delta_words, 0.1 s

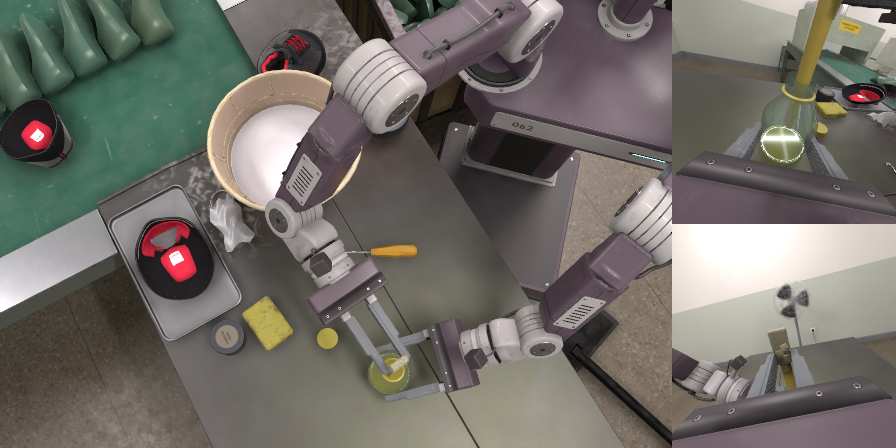R 77 972 79, 56 17 -81, -83 0 -56, 25. L 82 1139 68, -88 43 -22, -24 0 97, 70. Camera 1192, -1 96 28, 100 1 0

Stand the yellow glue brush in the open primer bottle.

R right 1 down 33 tipaway 0 close 25 L up 1 tipaway 0 close 10
